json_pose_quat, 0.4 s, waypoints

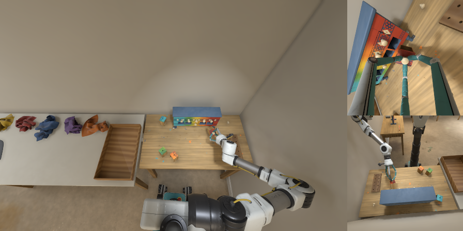R 581 -304 971, 68 11 -72, -72 -8 -69, 16, tips 0 -14 198, 12 7 198, -13 8 199. Base. Camera 44 -6 2040, 54 5 -84, 8 -100 -1
{"arm": {"position": [0.581, -0.304, 0.971], "rotation": [0.289, -0.696, 0.615, -0.234], "gripper": 0.016, "thumb": [0.000, -0.014, 0.198], "index": [0.012, 0.007, 0.198], "middle": [-0.013, 0.008, 0.199]}, "base": [0.000, 0.000, 0.000]}

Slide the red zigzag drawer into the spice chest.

{"arm": {"position": [0.572, -0.308, 0.951], "rotation": [0.302, -0.771, 0.362, -0.429], "gripper": 0.002, "thumb": [0.000, 0.002, 0.192], "index": [-0.013, -0.005, 0.187], "middle": [0.012, -0.007, 0.188]}}
